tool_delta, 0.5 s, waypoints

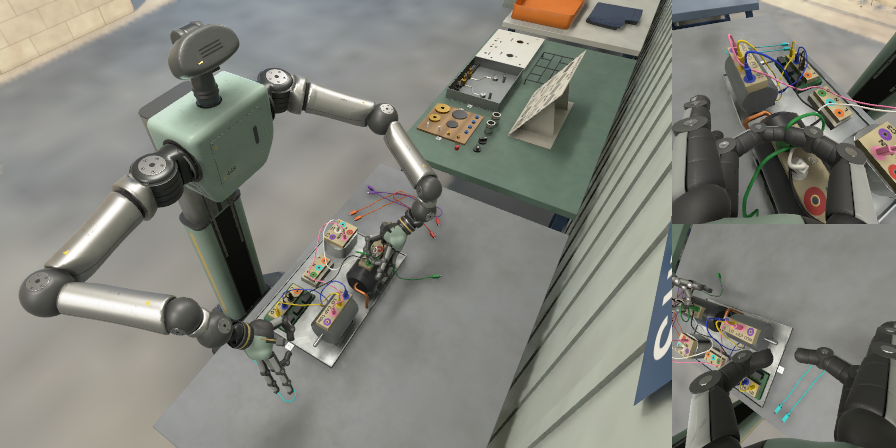R -146 999 474, 61 77 19, -11 32 -94, 22, tips 0 -21 129, 23 101 131, 0 19 130, -23 103 129. L 60 1096 810, -75 54 -39, -45 2 90, 0, tips 0 8 127, 23 -87 141, 0 -4 128, -23 -81 144. Base. Camera 1247, -3 75 66, 100 4 0

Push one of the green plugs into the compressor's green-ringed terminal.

R499499499501500500499t500501500i500503498m500500500r500500500 L497502501500500500526t500516503i500485489m500484502r500480486 B500501500
